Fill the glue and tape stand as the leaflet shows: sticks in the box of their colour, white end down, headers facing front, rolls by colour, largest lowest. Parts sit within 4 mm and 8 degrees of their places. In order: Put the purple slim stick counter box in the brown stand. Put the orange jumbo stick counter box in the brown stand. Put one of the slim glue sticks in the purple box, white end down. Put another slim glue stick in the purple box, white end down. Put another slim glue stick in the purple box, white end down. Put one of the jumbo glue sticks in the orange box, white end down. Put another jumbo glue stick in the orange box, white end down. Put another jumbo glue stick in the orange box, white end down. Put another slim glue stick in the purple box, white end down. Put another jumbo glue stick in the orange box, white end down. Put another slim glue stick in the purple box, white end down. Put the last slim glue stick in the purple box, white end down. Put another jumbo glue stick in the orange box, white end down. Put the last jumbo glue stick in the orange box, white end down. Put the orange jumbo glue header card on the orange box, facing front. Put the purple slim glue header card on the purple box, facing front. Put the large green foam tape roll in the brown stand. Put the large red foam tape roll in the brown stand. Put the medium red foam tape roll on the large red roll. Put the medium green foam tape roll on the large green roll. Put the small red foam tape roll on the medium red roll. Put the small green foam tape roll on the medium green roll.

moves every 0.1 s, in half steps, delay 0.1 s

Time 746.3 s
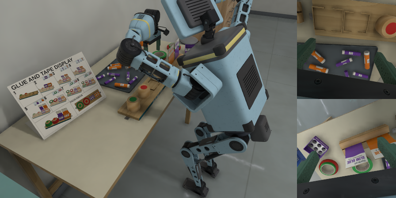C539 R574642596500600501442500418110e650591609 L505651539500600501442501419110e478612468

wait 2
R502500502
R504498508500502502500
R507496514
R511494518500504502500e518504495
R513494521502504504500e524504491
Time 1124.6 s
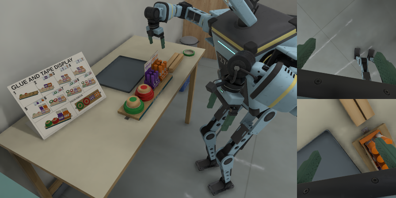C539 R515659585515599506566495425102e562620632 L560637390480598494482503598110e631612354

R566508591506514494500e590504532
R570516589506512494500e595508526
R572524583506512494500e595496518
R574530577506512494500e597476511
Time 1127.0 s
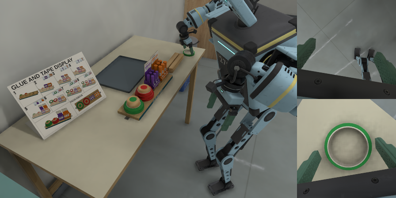C539 R577702640531594513538500407102e624609636 L560637390480598494482503598110e631612354

R500516498
R500504500
hold
R500500500500500500483
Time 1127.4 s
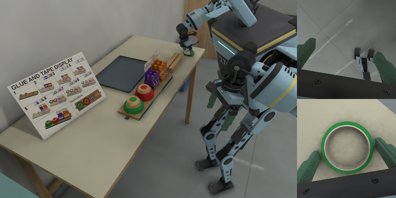C539 R577705639531594513538500407102e622610637 L560637390480598494482503598110e631612354

R500500500
hold
hold
hold
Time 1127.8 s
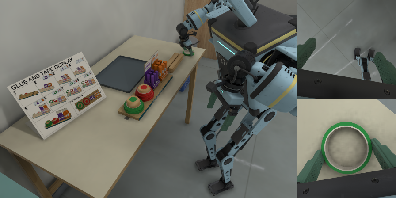C539 R577705639531594513538500408087e622610637 L560637390480598494482503598110e631612354

hold
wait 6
R500478500
R498456498
R489436482500506502500e520486493
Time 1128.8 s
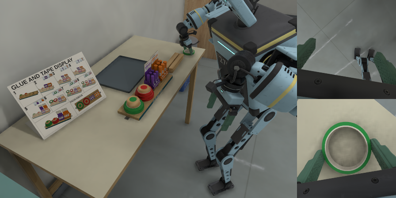C539 R576702640531594513538500407086e623610637 L560637390480598494482503598110e631612354

R478422463502512504500e516490493
R467418447502518504500e502494498
R461422438500522504500e488498503
R457422432500522506500e480502507
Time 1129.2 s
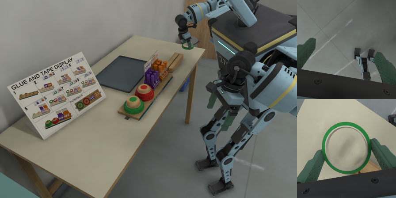C539 R571685631530595511528502404086e626607635 L560638390480598494482503598110e631612354

R457422432500522506500e470504509
R457422430500524506500e458488510
R454426426500526506500e448474508
R452432422498526506500e438468505
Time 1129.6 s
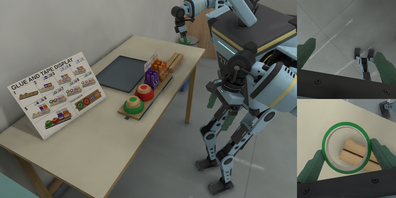C539 R562667616527596507511504401086e620606637 L560637390480598494482503598110e631612354

R448440418498526506500e428484507
R446446414498530506500e418492508
R444454411496532506500e408498502
R442462407496532504500
